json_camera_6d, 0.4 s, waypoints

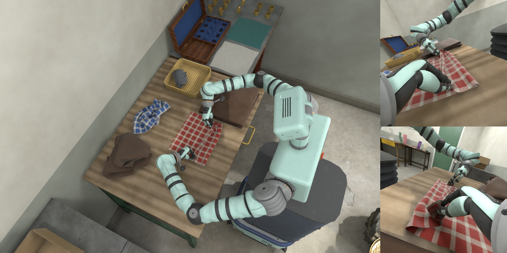R 119 -2 1519, 37 77 52, -57 63 -53, 0, tips 13 38 104, 19 46 107, 5 30 101. L 17 159 1432, 56 43 71, -31 90 -30, 0, tips 10 -33 105, 18 -42 105, 3 -44 107. Base. Camera 2148, -5 -50 -86
{"right": {"position": [0.119, -0.002, 1.519], "rotation": [0.732, 0.097, -0.674, -0.570, 0.628, -0.529], "gripper": 0.000, "thumb": [0.013, 0.038, 0.104], "index": [0.019, 0.046, 0.107], "middle": [0.005, 0.030, 0.101]}, "left": {"position": [0.017, 0.159, 1.432], "rotation": [0.767, 0.051, -0.640, -0.312, 0.901, -0.302], "gripper": 0.000, "thumb": [0.010, -0.033, 0.105], "index": [0.018, -0.042, 0.105], "middle": [0.003, -0.044, 0.107]}, "base": [0.000, 0.000, 0.000]}

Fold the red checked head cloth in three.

{"right": {"position": [0.119, -0.002, 1.519], "rotation": [0.732, 0.097, -0.674, -0.570, 0.628, -0.529], "gripper": 0.017, "thumb": [0.013, 0.022, 0.104], "index": [0.017, 0.059, 0.106], "middle": [0.003, 0.058, 0.106]}, "left": {"position": [0.017, 0.159, 1.432], "rotation": [0.767, 0.050, -0.639, -0.311, 0.901, -0.303], "gripper": 0.019, "thumb": [0.012, -0.019, 0.105], "index": [0.018, -0.058, 0.106], "middle": [0.003, -0.059, 0.106]}, "base": [0.000, 0.000, 0.000]}
